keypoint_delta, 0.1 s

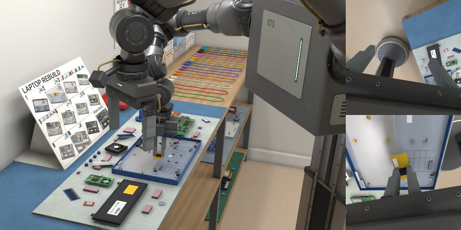R -15 695 1409, -1 100 0, 100 1 -8, 15. L -68 395 881, 0 100 0, -62 0 79, 110. Base. Camera 766, 2 37 93, 100 -4 0

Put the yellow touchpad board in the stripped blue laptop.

R537505542517501502487500498 L500500500 B500500500
